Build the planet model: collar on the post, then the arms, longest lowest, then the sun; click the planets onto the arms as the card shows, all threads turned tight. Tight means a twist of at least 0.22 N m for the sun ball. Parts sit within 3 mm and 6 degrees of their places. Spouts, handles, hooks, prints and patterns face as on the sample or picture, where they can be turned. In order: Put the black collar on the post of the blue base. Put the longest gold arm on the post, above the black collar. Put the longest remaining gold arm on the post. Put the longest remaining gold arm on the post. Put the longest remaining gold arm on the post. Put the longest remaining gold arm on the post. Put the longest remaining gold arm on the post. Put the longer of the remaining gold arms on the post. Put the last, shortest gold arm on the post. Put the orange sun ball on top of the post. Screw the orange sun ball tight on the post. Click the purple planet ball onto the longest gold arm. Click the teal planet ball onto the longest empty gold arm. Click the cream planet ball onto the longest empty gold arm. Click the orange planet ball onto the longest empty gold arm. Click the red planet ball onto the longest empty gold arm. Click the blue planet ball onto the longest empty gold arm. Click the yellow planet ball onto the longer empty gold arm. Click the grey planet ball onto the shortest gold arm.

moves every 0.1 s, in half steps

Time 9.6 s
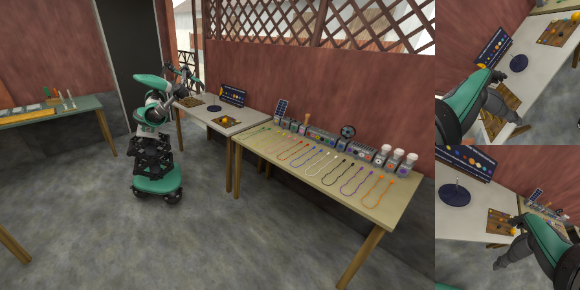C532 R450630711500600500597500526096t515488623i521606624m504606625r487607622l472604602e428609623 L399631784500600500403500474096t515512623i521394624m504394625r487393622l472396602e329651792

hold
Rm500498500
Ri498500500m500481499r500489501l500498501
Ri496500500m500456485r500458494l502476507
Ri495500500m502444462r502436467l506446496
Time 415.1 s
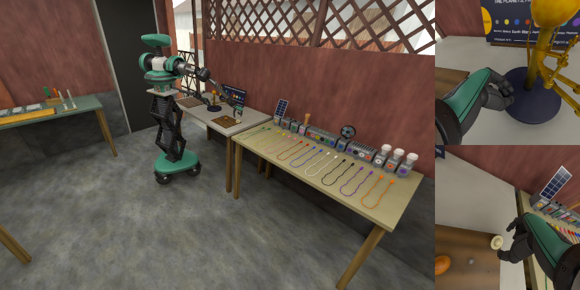C532 R552694701501599511595496529034t515513625i516580626m506543574r490540566l478539560e472589670 L475705803549585480461501408006t515464624i524443625m506443625r490459566l478461560e359643797

R499514492521532499500
R499512492523534500500
R501512493523532500500
R499514492523532500500
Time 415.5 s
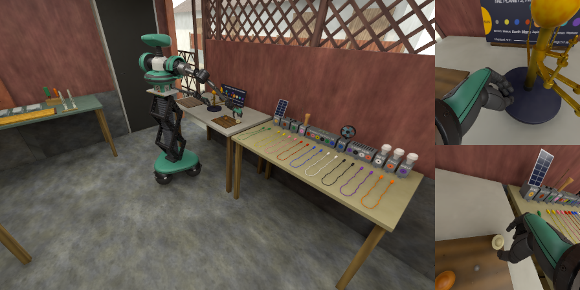C532 R552696700506596528600493503034t515513625i516580626m506543574r490540566l478539560e470592667 L475705803549585480461501408006t515464624i524443625m506443625r490459566l478461560e359643797

R499512494523532500500
R498512493523532500500
R498514493521532499500
R498514493521532499500e494516495
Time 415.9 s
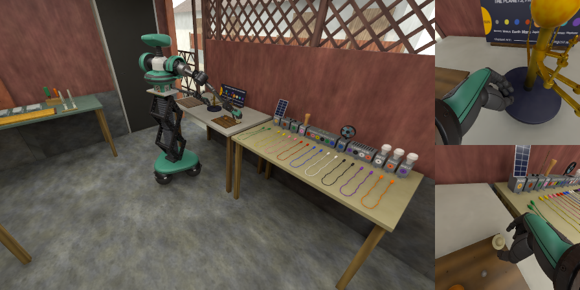C532 R551699698514590541598494479034t515513625i516580626m506543574r490540566l478539560e467595665 L475705803549585480461501408006t515464624i524443625m506442625r490459566l478461560e359643797

R499512494521532499500e491510495
R499512494521530499500e491514495
R498512496520526501500e489516494
R498510496516520500500e488512493
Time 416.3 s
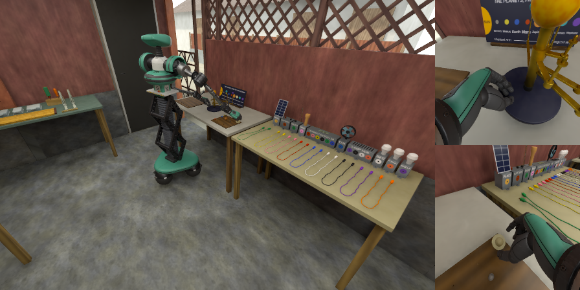C532 R550700697523583550591499459034t515513625i516580626m506543574r490540566l478539560e465598664 L475705803549585480461501408006t515464624i524443625m506442625r490459566l478461560e359643797

R501506498510516500500e495512496
hold
hold
R502502501500500500500
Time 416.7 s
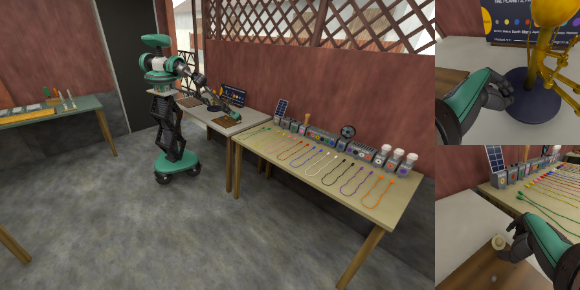C532 R551701697526582551589500455034t515513625i516580626m506543574r490540566l478539560e464600663 L475705803549585480461501408006t515464624i524443625m506443625r490459566l478461560e359643797

hold
hold
hold
hold
R508520509
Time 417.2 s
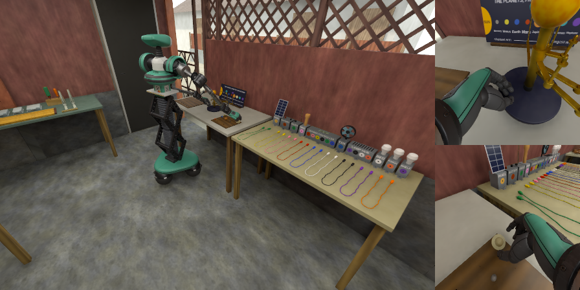C532 R550701697526582552589500455034t515513625i516580626m506543574r490540566l478539560e464600663 L475705803549585480461501408006t515464624i524443625m506442625r490459566l478461560e359643797

R512538517497500500500
R514542524
R511532522
R507518513
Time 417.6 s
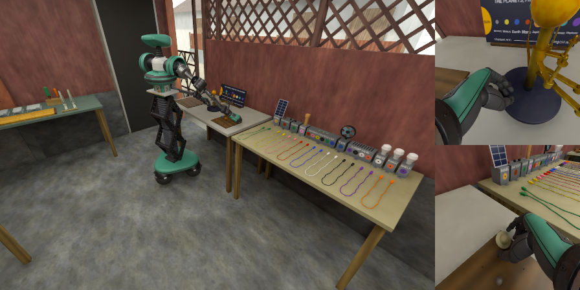C532 R552708700526582551589500455034t515513625i516580626m506543574r490540566l478539560e463609667 L475705803549585480461501408006t515464624i524443625m506443625r490459566l478461560e359643797

hold
hold
Rt500504500i500497500
Rt500510500i500492500
Rt500505500i500494500
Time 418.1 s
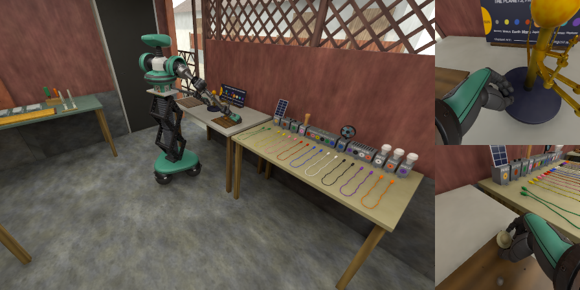C532 R552708701526582551589500455026t515518625i516575626m506543574r490540566l478539560e463609667 L475705803549585480461501408006t515464624i524443625m506443625r490459566l478461560e359643797

Rt500506499i500495499m500500499r500500499l501500499
Rt500506499i500495499m500500497r500500497l501500497
Rt500507499i500495499
Rm500500497r500500497
Ri500495499m500500497r500500497l500500498
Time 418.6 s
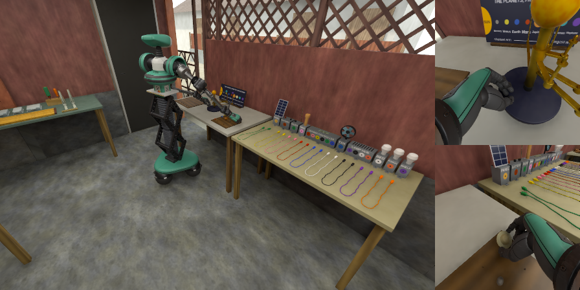C532 R552708701526582551589500455023t515520624i515574625m506543571r490540563l479539557e463609667 L475705803549585480461501408006t515464624i524443625m506442625r490459566l478461560e359643797

Rm500500497l500500498
Rm500500497r500501498l500500498
hold
Rm500501498r500501498l500501498
hold
R502500501
R502488501
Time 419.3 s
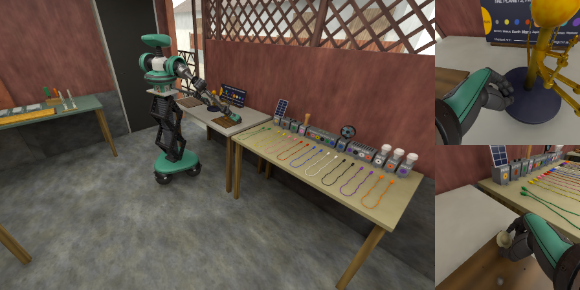C532 R552708701526582551589500455024t515520624i515574625m506544567r490541559l478540553e464609667 L475705803549585480461501408006t515464624i524443625m506442625r490459566l478461560e359643797

R503476503497496500500
R504476501492488501500
R503484503486480501500
R505488504480472502500
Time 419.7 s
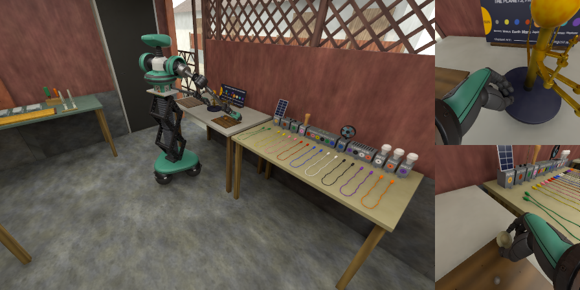C532 R552703701521586547593497464024t515520624i515574625m506545566r490541559l478540553e466603666 L475705803549585480461501408006t515464624i524443625m506442625r490459566l478461560e359643797

R505488504477468502500
R506486502477468502500 Lm500488505
R505486504477468502500
R505486504476468501500
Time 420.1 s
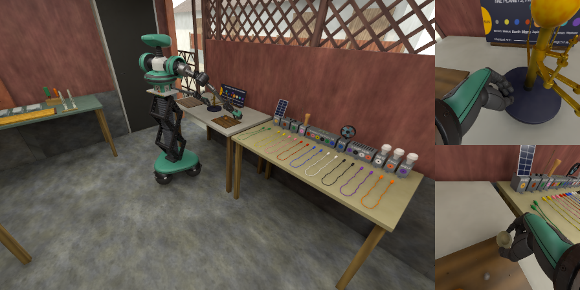C532 R553700701511593536599493487024t515520624i515574625m506545566r490541559l478540553e469598668 L475705803549585480461501408006t515464624i524443625m506442625r490459566l478461560e359643797

R505486504477468500500
R505486504479470501500
R502488504477470502500
R505484507477468502500
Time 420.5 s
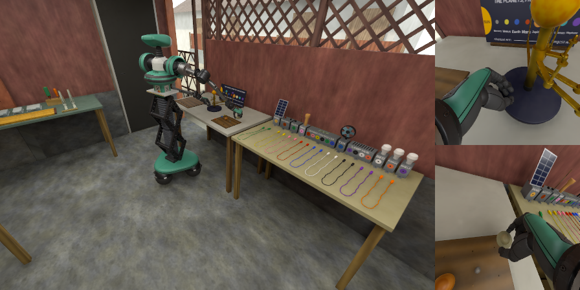C532 R552698701504597522599493510024t515520624i515574625m506545566r490541559l478540553e471593669 L475705803549585480461501408006t515464624i524443625m506442625r490459566l478461560e359643797

R503486505477468502500
R503486505479468501500
R503488505479468501500
R505490504479472501500
